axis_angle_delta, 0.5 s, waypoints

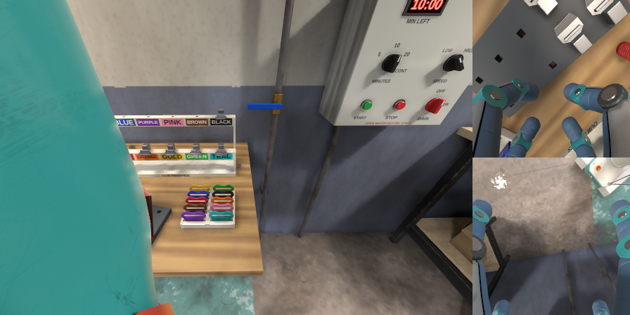R 537 -218 520, 0 0 -100, 0 100 0, 126, tips 0 -73 123, 72 0 123, 0 72 123, -72 0 123. L 60 562 137, 0 1 -100, -70 71 1, 36, tips 0 25 123, 24 0 123, 0 -24 123, -24 0 123. Base. Head 55 35. Camera 126 72 455, 47 67 -57, 82 -57 0

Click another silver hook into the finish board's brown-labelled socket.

right position: 0.0 0.0 0.0; rotation: 0.98 -0.11 -0.16 0.1; thumb: 0.0 0.0 0.0; middle: 0.0 0.0 0.0
left position: -8.8 -0.3 -5.7; rotation: 0.12 -0.06 -0.99 1.1; gripper: 3.6; thumb: 0.0 0.0 0.0; index: -0.1 0.0 -0.1; middle: 0.0 0.0 -0.1; ring: 0.0 0.0 0.0
base: -0.1 0.0 0.0
